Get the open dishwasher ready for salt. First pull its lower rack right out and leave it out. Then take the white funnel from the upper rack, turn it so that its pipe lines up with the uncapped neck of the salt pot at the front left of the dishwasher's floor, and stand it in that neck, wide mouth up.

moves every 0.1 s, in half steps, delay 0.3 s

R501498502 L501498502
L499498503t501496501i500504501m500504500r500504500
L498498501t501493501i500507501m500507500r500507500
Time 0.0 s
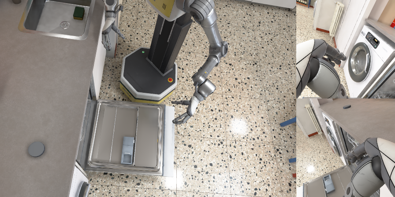C564 R491785475555568452432503427104t509490633i525612635m507613635r489613631e425737583 L579798372417556495496503600104t509510633i525388635m506387635r489387631e655784480

L498498501t501491500i500509500m500510500r500510500
Lt502490500i500510500m500510500r500510500
L499498503t502491500i500510500m500511500r500510500
Lt502490500i500510500m500511500r500510500
Lt502490500i500510500m500511500r500511500
Lt502490500i500510500m500510500r500511500
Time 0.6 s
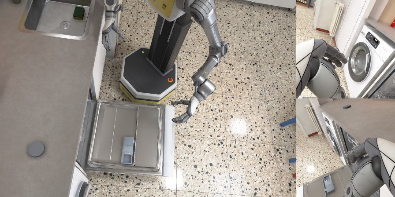C564 R492785475555568452432503427104t509490633i525612635m507613635r489613631e425737582 L579798372417556495496503600085t510499634i525399636m506398635r489398631e655785480

Lt502490500i500510500m500510500r500511500
L501496502t502490500i500510500m500510500r500510500
L502496503t502491500i500506500m500505500r500505500
Lt501497500i500506500m500505500r500505500
Lt500498500m500504500r500504500
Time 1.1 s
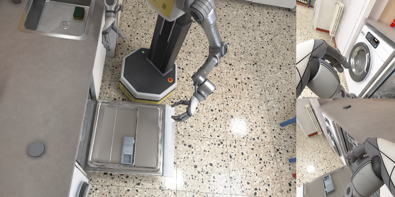C564 R492785475555568452432503427104t509490633i525612635m507613635r489613631e425737582 L579798372417556495496503600055t513485634i525414636m506414635r489413631e655785480

Lt500501500m500501500
Lt500492499i500506499m500502500
Lt500499500i500501500
R507494496497500499500 Lt500498500i500501500
R518482481492496498500 Li500498500
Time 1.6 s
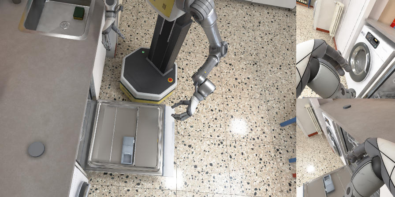C564 R492785475555568452432503427104t509490633i525612635m507613635r489613631e425737582 L579797372417556495496503600036t514476634i525425636m506424635r489424631e655785480

R534466460488494496500e498514458
R551450444481492493500e500516432
R571432430474488491500e504522413 Li500499500
R590414425471484488500e513526397
R608396425467482486500e522526379
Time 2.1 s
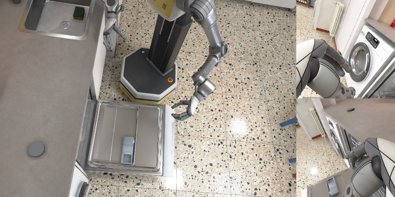C564 R494783471557566450433501426104t509490633i525612635m507613635r489613631e425739578 L579797372417556495496503600031t515473634i525426635m506425635r489424631e655785480

R622382430463480484500e531524371 L501498502
R634370441462478480500e544520364
R643362459463476477500e556514361
R646360477464476476500e568508365
R644362495466474475500e577504374
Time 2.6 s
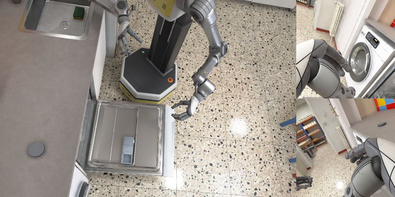C564 R521757449571543444445485418104t509490633i525612635m507613635r489613631e429745548 L579797372417556495496503600032t515473634i525425635m506425635r489424631e655785480

R637368514469474475500e580498386
R626380526473474475500e583494398
R610394534477476477500e580494415
R591412538482480481500e572494432
R571430537486484483500e559494448
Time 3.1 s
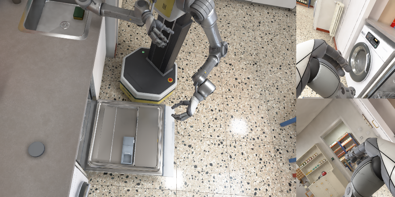C564 R561719444589509455460469414104t509490633i525612635m507613635r489613631e447745512 L579797372417556495496503600032t515473634i525425635m506425635r489424631e655784480

R550450531489486488500e544496465
R531470520493492493500e527498479
R512486511
hold
hold
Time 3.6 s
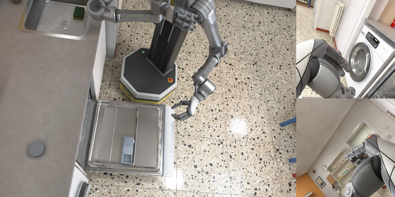C564 R583698452595490470469462413104t509490633i525612635m507613635r489613631e464742494 L579797372417556495496503600032t515473634i525425635m506425635r489424631e655785480

hold
hold
R501500504
R500498507
hold
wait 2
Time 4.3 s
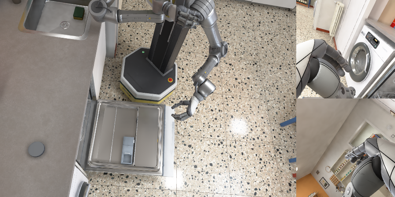C564 R585695453595487473470461413104t509490633i525612635m507613635r489613631e466742493 L579797372417556495496503600032t515473634i525425635m506425635r489424631e655785480

hold
R497498502501500497500
R489498498502502496500
R478498493501506494500e500528514
R468496488502508492500e502544525
R457498483504510488500e505556533
R447502478505514487500e508566540
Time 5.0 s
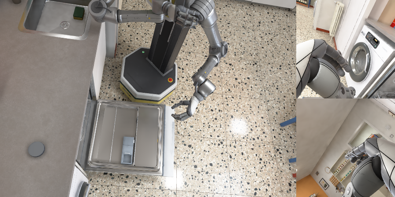C564 R584695453595485471468463413104t509490633i525612635m507613635r489613631e465743494 L579797372417556495496503600032t515473634i525425635m506425635r489424631e655785480

R437508475506518484500e511576548
R426512473508520483500e517582558
R416522472511522481500e524588568
R407532473513524479500e530592576
R399544476513526479500e540592584
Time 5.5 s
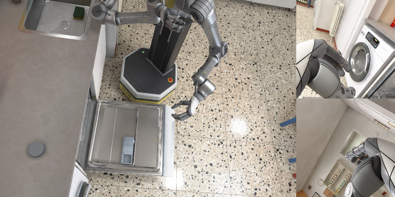C564 R569695446588476459453471416104t509490633i525612635m507613635r489613631e466758503 L579797372417556495496503600032t515473634i525425635m506425635r489424631e655785480

R395558479514530481500e551592594
R392570486517532482500e561586601
R388588496520532479500e569582610
R490494507499500498500 L492492506
R489498502
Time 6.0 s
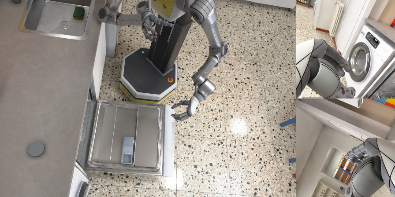C564 R545705438573469439434488426104t509490633i525612635m506613635r489613631e474782525 L579797372417556495496503600032t515473634i525425635m506425635r489424631e655785480

hold
hold
R492500503 L494498502
R495496503
R498492501
R504488499
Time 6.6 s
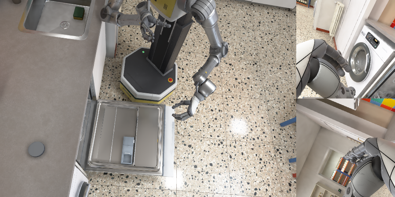C564 R543706438571468437431491428104t509490633i525612635m506613635r489613631e476784528 L580797372417556495496503600032t515473634i525425635m506425635r489424631e655785480

R509488496
L502500499
R501494502 L498494501
R502484506e502486499 L498482504e499486498
R502468506e503470501 L501468504e500468500
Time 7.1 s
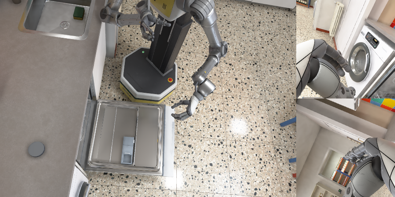C564 R543705438571468437431491428104t509490633i525612635m506613635r489613631e477784526 L579797372417556495496503600032t515473634i525425635m506425635r489424631e655785480

R502454506e502458499 L502454503e502456499
R501446504e499452491 L502446503e502456496
R499448503e499454491 L499448503e502458496
R499456503e501458497 L499456503e501460497
R499458503e502460499 L499458503e499460498
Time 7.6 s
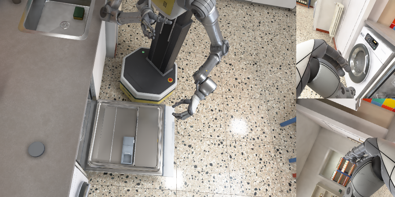C564 R543700438571468437431491428104t509490633i525612635m506613635r489613631e477778525 L579792372417556495496503600032t515473634i525425635m506425635r489424631e655779480

R501460504e501460502 L499458503e499460498
R501460504e501460502 L499458503e499458498
R501460504e501460502 L499458503e499458498
R501466504e502464506 L501466502e498460501
R499480503e501476509 L501480502e498472501
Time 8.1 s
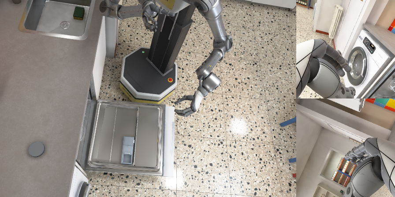C564 R543687438571468437431491428104t509490633i525612635m506613635r489613631e477766524 L579779372417556495496503600032t515473634i525425635m506425635r489424631e655768480

hold
hold
hold
hold
hold
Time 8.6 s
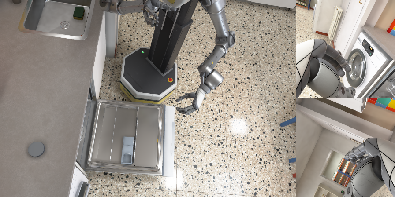C564 R543680438571468437431491428104t509490633i525612635m506613635r489613631e477759526 L579772372417556495496503600032t515473634i525425635m506425635r489424631e655759480

R499500506
R491506504502502499500
R476516500504506495500e515518522
R458528499507512493500e526532538
R445542501509516492500e534540554
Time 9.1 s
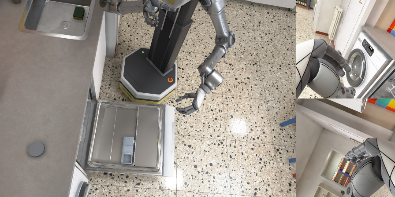C564 R543680438570468436431491428104t509490633i525612635m506613635r489613631e477759526 L579772372417556495496503600032t515473634i525425635m506425635r489424631e655760480

R432558503512518489500e542546570
R421574508515522487500e555548581
R416588515520526487500e566548591
R415602524523528487500e577544600
R416614533523528487500e586536606
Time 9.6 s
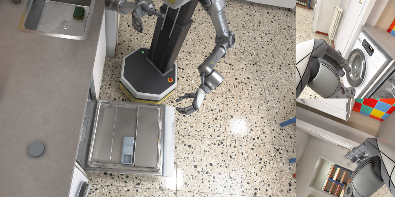C564 R530690436561469427423501436104t509490633i525612635m506613635r489613631e484767538 L579772372417556495496503600032t515473634i525425635m506425635r489424631e655760480

R422624545525528488500e593528609
R431628556528526488500e596518607
R440626565528524488500e597506601
R453620570529522490500e594496593
R466610571528520491500e586488582 L499498503
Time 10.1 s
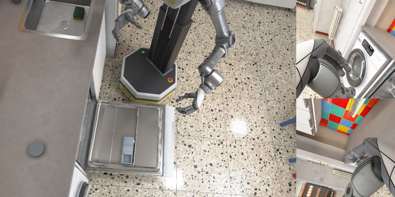C564 R505723444536482408411524461104t509490633i525612635m506613635r489613631e503778566 L579772372417556495496503600032t515473634i525425635m506425635r489424631e655760480

R475596567524518493500e577484571
R484578562521514495500e565484557
R489560551517510496500e551486543
R493540536511506498500e535488527
R498520518506504498500e518494512
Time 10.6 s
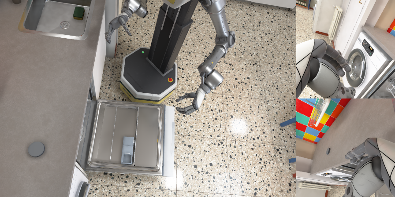C564 R494754462518504402409538485104t509490633i525612635m506613635r489613631e526776591 L579772372417556495496503600032t515473634i525425635m506425635r489424631e655759480

Re506498501
R498500501
hold
hold
hold
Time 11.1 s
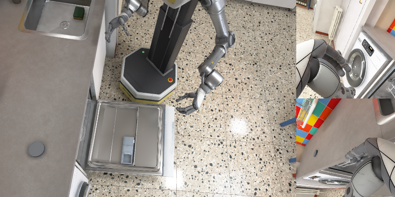C564 R493761468514510402409540491104t509490633i525612635m506613635r489613631e534774598 L579772372417556495496503600032t515473634i525425635m506425635r489424631e655760480

hold
R498498501
hold
L499498503
hold
R499498503
hold
L496498498
L487500487496498501500e493504486
L471500471490498499500e485508471
L453500455487498499500e476514454
L429498442483498500500e463516438
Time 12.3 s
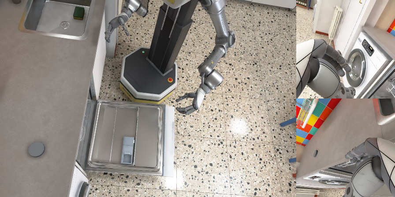C564 R492761468514510402409540491104t509490633i525612635m506613635r489613631e534774598 L579772372417556495496503600032t515473634i525425635m506425635r489424631e655760480

L407490433473500499500e451518424
L383478434466504499500e442516414
L359464441460510498500e432512403
L337452455453516495500e425502396
L321444478448526494500e421494394
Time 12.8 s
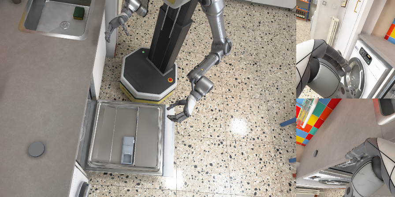C564 R492761468514510402409540491104t509490633i525612635m506613635r489613631e534774598 L564772358417555486496518598032t515473634i525425635m506425635r489424631e647763465

L309442506447536492500e417484394
L309448532446544488500e416474397
L321464553447550482500e421464401
L338484568449554479500e425456406
L364504570455554472500e430450414
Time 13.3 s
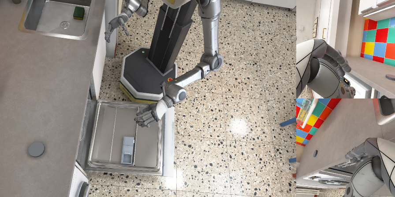C564 R492761468514510402409540491104t509490633i525612635m506613635r489613631e534774598 L519760348416551480516557581032t515473634i525425635m506425635r489424631e627762437

L394526564460550466500e438446426
L425538553468542466500e449448438
L451540538473534467500e457454450
L471536525480526470500e466462460
L486526514487518477500
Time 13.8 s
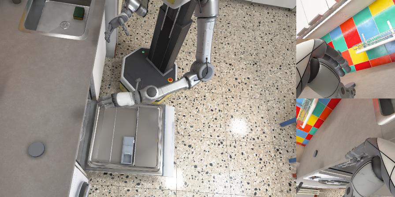C564 R492761468514510402409540491104t509490633i525612635m506613635r489613631e534774598 L481758362422562492555575538032t515473634i525425635m506425635r489424631e608751414

L494514509492510488500
L499504506497506495500
hold
hold
L499498503
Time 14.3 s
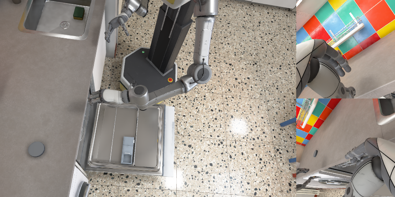C564 R492761468514510402409540491104t509490633i525612635m506613635r489613631e534774598 L472769370438578495578562507032t515473634i525425635m506425635r489424631e600742406

hold
R499508503e499508498 L499506503e497510499
R499522503e499524498 L499520503e498524501
R501536502e499538498 L499536503e498538501
R501546502e502542499 L499546503e496548505
R499550503e503542501 L499548503e496550505
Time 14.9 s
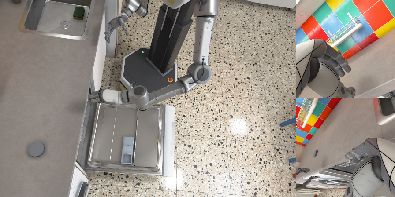C564 R492762468514510402409540491104t509490633i525612635m506613635r489613631e534774598 L471769370439579496579562505032t515473634i525425635m506425635r489424631e600743405

R501546504e502542499 L501544504e498546504
R501542504e499542498 L501540504e498544501
R499540503e499542498 L501538504e498544501
R499538503e498542497 L501536502e497540499
R501538502e498542497 L501536502e497540499
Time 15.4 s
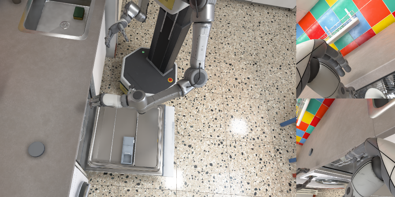C564 R492774468514510402409540491104t509490633i525612635m506613635r489613631e535785598 L471782370439579496579562506032t515473634i525425635m506425635r489424631e600754406

R501536502e496542498 L499534503e499538498
R501526502e492544496 L499524503e500532493
R501510504 L499508503
hold
hold
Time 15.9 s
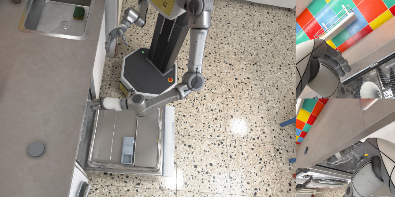C564 R492785467514510402409540491104t509490633i525612635m506613635r489613631e535796598 L472793370439579496579562506032t515473634i525425635m506425635r489424631e600765406

hold
hold
hold
R501502502 L501502502
R501508502e498512497 L501508502e497510499
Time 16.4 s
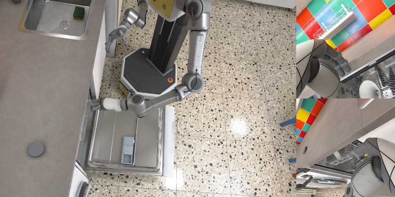C564 R492787468514510402409540491104t509490633i525612635m506613635r489613631e534799598 L471794370439579496579562505032t515473634i525425635m506425635r489424631e600767405

R499516503e496520498 L499514503e499518498
R499522503e496526498 L499520503e499524498
R499526503e498530497 L499526503e498530501
R499532503e498536497 L501532504e498536501
R499540503e499540498 L499538503e498540501
R501546502e502542499 L501544502e497546502
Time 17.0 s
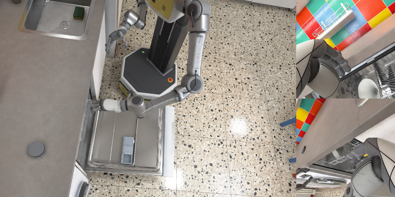C564 R492790468514510402409540491104t509490633i525612635m506613635r489613631e534802598 L471798370438579496579562506032t515473634i525425635m506425635r489424631e600771405

R501550502e503542501 L499550503e494550506
R499546503e502542499 L499546503e496548505
R499542503e500542500 L499540503e497544502
R501540504e499542498 L499538503e500542500
R502542503e499542498 L499540503e498542501
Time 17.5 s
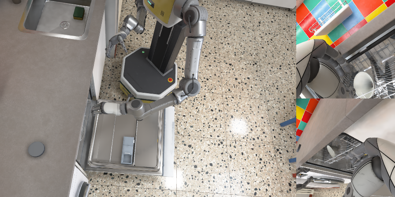C564 R492802467514510402409540491104t509490633i525612635m506613635r489613631e535813598 L472810370439579496579562505032t515473634i525425635m506425635r489424631e600782406

R501542502e499542498 L501540502e498542501
R499538503e498542497 L501536502e500542500
R499538503e496542498 L499536503e500542500
R501542502e499542498 L499540503e498542501
R501542502e499542498 L499540503e498542501
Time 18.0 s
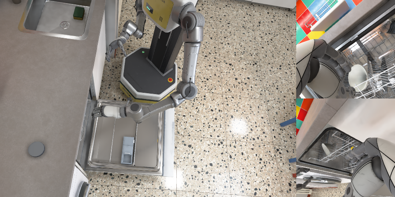C564 R492814468514510402409540491104t509490633i525612635m506613635r489613631e535824598 L471821370439579496579562506032t515473634i525425635m506425635r489424631e599794406

R499542503e499542498 L501540502e498544501
R499540503e499542498 L501538502e498542501
R499538503e498542497 L499538503e500540500
R501536502e496542498 L499536503e499540498
R501540502e499542498 L499540503e498542501
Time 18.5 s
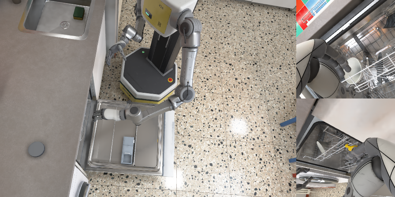C564 R492825468514510402409540491104t509490633i525612635m506613635r489613631e535835598 L471833370438579496579562506032t515473634i525425635m506425635r489424631e599805406

R499542503e499542498 L501540502e498544501
R499540503e497544499 L501538502e498544501
R501542502e499542498 L499540503e498544501
R501542502e499542498 L499540503e498542501
R499540503e499542498 L499538503e500542500
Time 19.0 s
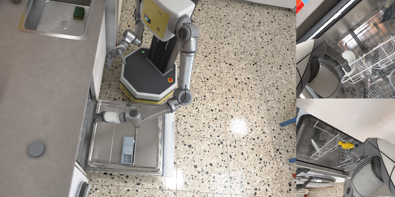C564 R492836468514510402409540491104t509490633i525612635m506613635r489613631e535847598 L471844370439579496579562506032t515473634i525425635m506425635r489424631e599816406

R499536503e496544498 L501536502e499540498
R501540502e498542497 L501538502e500542500
R501540502e499542498 L499538503e498542501
R499540503e499542498 L499540503e498542501
R499542503e499542498 L499540503e498544501
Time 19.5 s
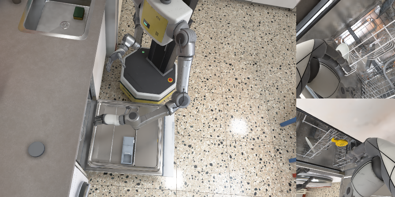C564 R492847468514510402409540491104t509490633i525612635m506613635r489613631e535858598 L471855370439579496579562505032t515473634i525425635m506425635r489424631e599828406

R501544502e499542498 L501542502e498544501
R500542500e499542498 L501540502e498542501
R498536501e498542497 L501536502e499540498
R499538503e499542498 L499538503e497542499
R501540502e497542499 L498538501e497542499
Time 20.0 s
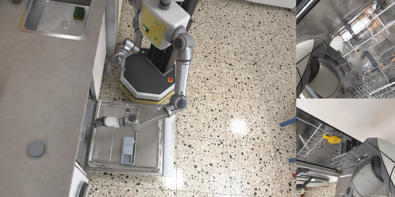C564 R492858468514510402409540491104t509490633i525612635m506613635r489613631e535870598 L471866370439579496579562505032t515473634i525425635m506425635r489424631e599839406

R501540502e497542499 L498538501e498542501
R501540502e499542498 L501538502e498542501
R499542503e500542500 L501540502e498544501
R499540503e499542498 L501538502e500542500
R501540502e499542498 L499538503e500542500
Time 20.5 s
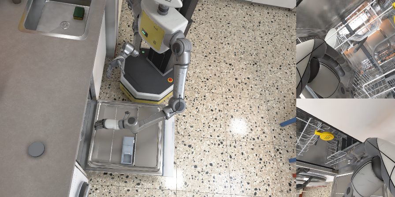C564 R492870468514510402409540491104t509490633i525612635m506613635r489613631e535881598 L471878370438579496579562506032t515473634i525425635m506425635r489424631e599850406

R501538502e498542497 L499536503e499540498
R500534500e495544496 L499532503e501538497
R498526501e492542496 L500526500e501532494
R499520503e495532496 L500520500e501526497
R501514502e497518499 L501514502e500516500
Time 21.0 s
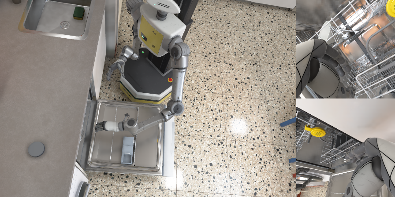C564 R492881468514510402409540491104t509490633i525612635m506613635r489613631e535892598 L471889370439579496579562505032t515473634i525425635m506425635r489424631e599862406

R501508502e499508498 Le498510501
L501502502
hold
hold
L484500501i500502500m500501500r500501500
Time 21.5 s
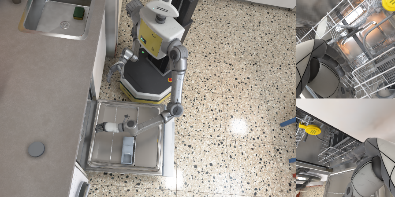C564 R492886468514510402409540491104t509490633i525612635m506613635r489613631e534899598 L471894370438579496579562506032t515473634i525425635m506425635r489424631e600867405

L465500502499502498500t501496500i500505500m500504500r500504500
L442502503499504496500t501492499i500504499m500502499r500504500
L423504501499504496500t500500501i500501500m500501500r500501500
L410504503499504496500t500500501i500501500m500501500r500501500
L407504502499504496500t500492498i499505499m500503500
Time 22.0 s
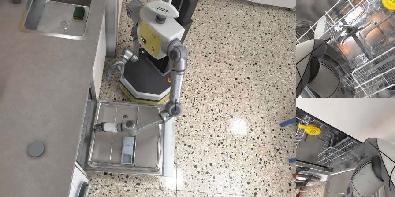C564 R492887468514510402409540491104t509490633i525612635m506613635r489613631e534899598 L468895370439579496579561505029t515472634i525427635m506427635r489426631e596867405

L412510502499504496500t500499500i500501500m500501500
L422520502
L443528502499502498500
L462532501
L474532501
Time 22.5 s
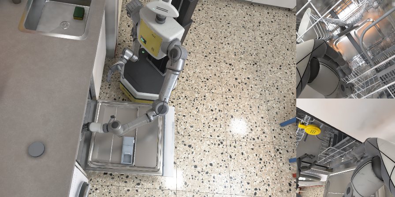C564 R492887468514510402409540491104t509490633i525612635m506613635r489613631e534899598 L445897370442581500581558501018t516465633i524432635m506430635r489429631e570864406

L482524502
L491512501
L497502502
hold
hold
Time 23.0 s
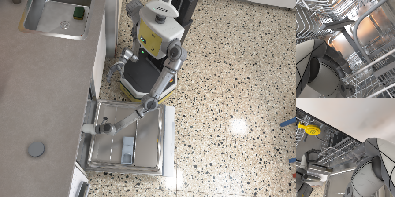C564 R492887468514510402409540491104t509490633i525612635m506613635r489613631e534899598 L435905370442582501582558500023t515469634i525430635m506429635r489429631e554864413

hold
hold
L502498499
hold
L500496500
hold
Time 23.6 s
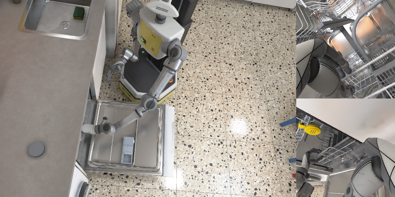C564 R492887468514510402409540491104t509490633i525612635m506613635r489613631e534899598 L434906370443582500582557501023t515469634i525430635m506429635r489429631e553864414

hold
hold
L504498502t501496500i500503500m500503500r500503500
L506498501t501495500i500504500m500504500r500505500
L506498501t501495500i500505500m500505500r500505500
L506496501t501495500i500505500m500505500r500505500
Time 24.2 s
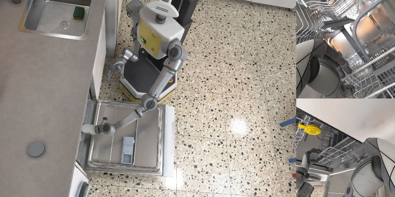C564 R492887468514510402409540491104t509490633i525612635m506613635r489613631e534899598 L434906370443582500582557501023t515469634i525430635m506429635r489429631e552864414

L506496501t501495500i500505500m500505500r500505500
L508496502t501495500i500505500m500505500r500505500
L520498501t501496500i500505500m500505500r500500499
L536498500t501496500i500501500m500501500
L561498498t501496500m500501499r500502499
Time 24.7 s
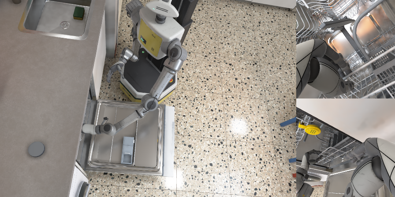C564 R492887468514510402409540491104t509490633i525612635m506613635r489613631e534899598 L435906370442582500582558500007t517461634i525438635m506437635r489435632e554864413

L583496495t500496499i499506498m500505498r500502499
R500498500 L599494493t501486494i498515495m500510496r500505498
L606494493t503474486i496522491m499514494r500507498
L611494493t504468481i495525489m499514493r500506498
L609492494t504469482i496522489r500506498
